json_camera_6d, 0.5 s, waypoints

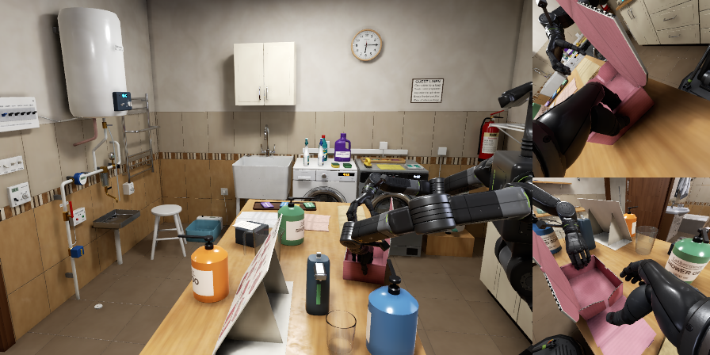R 422 185 1535, 8 90 -43, -95 -6 -30, 78, tips 15 0 124, 21 93 125, 4 93 125, -13 94 121, -26 91 108. L 362 336 1300, 8 94 34, -53 33 -78, 3, tips 17 -36 124, 22 -56 126, 5 -53 125, -13 -48 122, -27 -50 108. Base. Camera 1537, -1 -97 -23
{"right": {"position": [0.422, 0.185, 1.535], "rotation": [0.300, -0.427, -0.853, -0.951, -0.062, -0.303], "gripper": 0.078, "thumb": [0.015, 0.000, 0.124], "index": [0.021, 0.093, 0.125], "middle": [0.004, 0.093, 0.125], "ring": [-0.013, 0.094, 0.121], "little": [-0.026, 0.091, 0.108]}, "left": {"position": [0.362, 0.336, 1.300], "rotation": [0.847, 0.117, -0.519, -0.526, 0.333, -0.783], "gripper": 0.003, "thumb": [0.017, -0.036, 0.124], "index": [0.022, -0.056, 0.126], "middle": [0.005, -0.053, 0.125], "ring": [-0.013, -0.048, 0.122], "little": [-0.027, -0.050, 0.108]}, "base": [0.000, 0.000, 0.000]}

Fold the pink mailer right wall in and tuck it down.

{"right": {"position": [0.422, 0.185, 1.537], "rotation": [0.299, -0.428, -0.853, -0.951, -0.061, -0.303], "gripper": 0.078, "thumb": [0.015, 0.000, 0.124], "index": [0.021, 0.093, 0.125], "middle": [0.003, 0.093, 0.125], "ring": [-0.013, 0.094, 0.121], "little": [-0.027, 0.094, 0.107]}, "left": {"position": [0.362, 0.336, 1.302], "rotation": [0.846, 0.117, -0.520, -0.527, 0.331, -0.783], "gripper": 0.000, "thumb": [0.014, -0.068, 0.109], "index": [0.020, -0.035, 0.117], "middle": [0.005, -0.045, 0.120], "ring": [-0.012, -0.043, 0.119], "little": [-0.027, -0.050, 0.108]}, "base": [0.003, 0.040, -0.088]}
